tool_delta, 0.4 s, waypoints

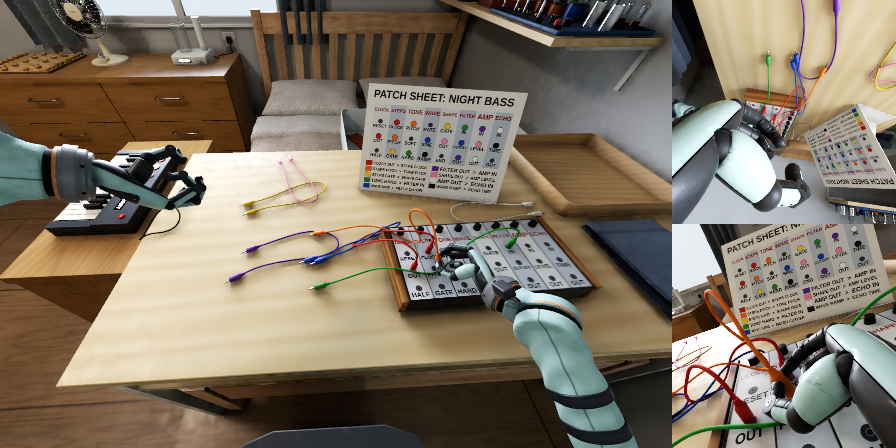R 213 438 297, -81 44 39, 42 -3 91, 2, tips 15 29 90, 15 47 91, 6 38 52. L -212 225 319, 59 -2 81, -51 -78 35, 12, tips 15 -22 90, 14 -57 92, 6 -37 62. Base. Head -3 38. Camera 1318, 1 74 67, 100 -1 0

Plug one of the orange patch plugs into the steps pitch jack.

R500498504499504498499t500508496i501493496m500499501 L500500500501501500499t501500500i500499500m500500500 B500501501 E500500
